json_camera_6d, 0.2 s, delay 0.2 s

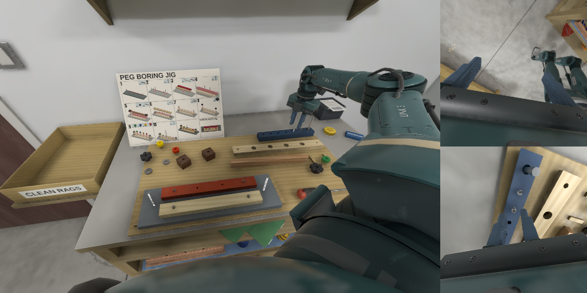R 332 -101 741, 0 75 66, 63 52 -58, 25. L -558 283 1, 0 74 67, 81 -39 44, 110. Base. Head -36 42. Camera 500, 0 -74 -67
{"right": {"position": [0.332, -0.101, 0.741], "rotation": [0.777, -0.420, 0.469, 0.629, 0.516, -0.582], "gripper": 0.025}, "left": {"position": [-0.558, 0.283, 0.001], "rotation": [-0.586, -0.541, 0.603, 0.810, -0.392, 0.436], "gripper": 0.110}, "base": [0.000, 0.000, 0.000], "head": [-0.626, 0.731]}

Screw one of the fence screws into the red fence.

{"right": {"position": [0.333, -0.090, 0.750], "rotation": [0.778, -0.422, 0.466, 0.628, 0.516, -0.582], "gripper": 0.025}, "left": {"position": [-0.558, 0.283, 0.001], "rotation": [-0.586, -0.541, 0.603, 0.810, -0.392, 0.436], "gripper": 0.110}, "base": [0.000, 0.000, 0.000], "head": [-0.625, 0.731]}
